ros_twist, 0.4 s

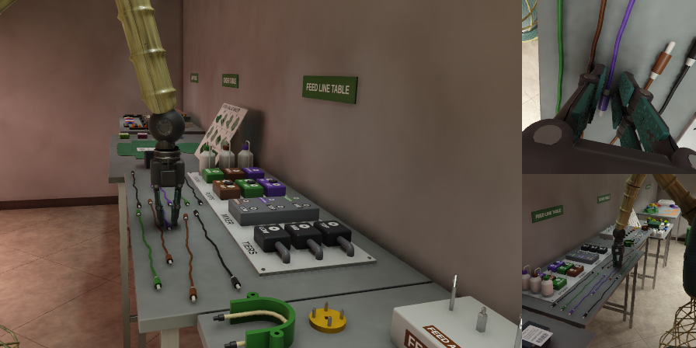R 588 -287 25, 0 0 -100, 95 -30 0, 20. Camera 214 -1279 378, 54 82 -22, 84 -54 4

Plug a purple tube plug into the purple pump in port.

twist: {linear: {x: 0.000, y: -0.002, z: -0.017}, angular: {x: 0.00, y: -0.01, z: -0.02}}
gripper: {position: 0.011}
